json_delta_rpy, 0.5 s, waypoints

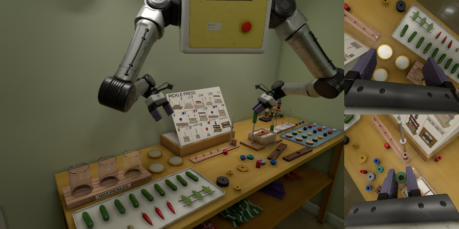R 296 -323 234, -1 71 -70, 100 2 0, 20. L 93 214 279, -35 -51 -79, -83 55 2, 94. Base. Camera -874 232 594, 95 -5 -31, -5 -100 0

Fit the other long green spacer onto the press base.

{"right": {"position": {"x": 0.3, "y": 0.0, "z": -77.1}, "grip": 0.00}, "base": {"forward": -0.1, "left": 0.1, "turn_left": 0.0}}
